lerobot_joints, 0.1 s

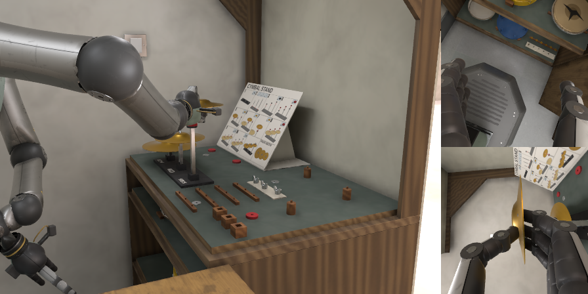R joints 84 49 -115 109 28 -2 -104, 625 -9 1087, 56 83 1, 1 0 -100, 0, tips 0 -2 139, 23 13 146, 0 12 145, -23 13 146. L joints 16 -4 -95 82 -68 -107 -84, 208 -81 650, 53 15 -83, 37 -93 6, 126, tips 0 76 145, 23 -74 147, 0 -74 147, -23 -74 147. Torso joints 741. Base. Camera 219 -1159 1254, 37 90 -24, 92 -39 -1
{"right_j1.pos": 83.7, "right_j2.pos": 49.0, "right_j3.pos": -114.7, "right_j4.pos": 109.4, "right_j5.pos": 27.6, "right_j6.pos": -2.1, "right_j7.pos": -104.0, "right_grip.pos": 0, "right_thumb_x.pos": 0.0, "right_thumb_y.pos": -1.5, "right_thumb_z.pos": 139.1, "right_index_x.pos": 23.0, "right_index_y.pos": 13.5, "right_index_z.pos": 145.5, "right_middle_x.pos": 0.0, "right_middle_y.pos": 12.3, "right_middle_z.pos": 145.4, "right_ring_x.pos": -23.0, "right_ring_y.pos": 13.4, "right_ring_z.pos": 145.8, "left_j1.pos": 15.9, "left_j2.pos": -3.6, "left_j3.pos": -95.1, "left_j4.pos": 82.2, "left_j5.pos": -68.5, "left_j6.pos": -106.8, "left_j7.pos": -84.5, "left_grip.pos": 100, "left_thumb_x.pos": 0.0, "left_thumb_y.pos": 75.7, "left_thumb_z.pos": 144.9, "left_index_x.pos": 23.0, "left_index_y.pos": -74.0, "left_index_z.pos": 146.6, "left_middle_x.pos": 0.0, "left_middle_y.pos": -74.0, "left_middle_z.pos": 146.6, "left_ring_x.pos": -23.0, "left_ring_y.pos": -74.0, "left_ring_z.pos": 146.6, "t1.pos": 740.9, "forward.pos": 0.0, "left.pos": 0.0, "turn_left.pos": 0.0}

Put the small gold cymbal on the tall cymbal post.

{"right_j1.pos": 81.8, "right_j2.pos": 45.4, "right_j3.pos": -113.7, "right_j4.pos": 109.7, "right_j5.pos": 28.4, "right_j6.pos": -2.6, "right_j7.pos": -105.8, "right_grip.pos": 0, "right_thumb_x.pos": 0.0, "right_thumb_y.pos": 8.7, "right_thumb_z.pos": 133.4, "right_index_x.pos": 23.0, "right_index_y.pos": 3.8, "right_index_z.pos": 141.8, "right_middle_x.pos": 0.0, "right_middle_y.pos": 2.4, "right_middle_z.pos": 141.6, "right_ring_x.pos": -23.0, "right_ring_y.pos": 3.5, "right_ring_z.pos": 142.0, "left_j1.pos": 15.9, "left_j2.pos": -3.6, "left_j3.pos": -95.1, "left_j4.pos": 82.1, "left_j5.pos": -68.5, "left_j6.pos": -106.8, "left_j7.pos": -84.5, "left_grip.pos": 100, "left_thumb_x.pos": 0.0, "left_thumb_y.pos": 75.7, "left_thumb_z.pos": 144.9, "left_index_x.pos": 23.0, "left_index_y.pos": -74.0, "left_index_z.pos": 146.6, "left_middle_x.pos": 0.0, "left_middle_y.pos": -74.0, "left_middle_z.pos": 146.6, "left_ring_x.pos": -23.0, "left_ring_y.pos": -74.0, "left_ring_z.pos": 146.6, "t1.pos": 740.9, "forward.pos": -0.1, "left.pos": 0.0, "turn_left.pos": 0.0}
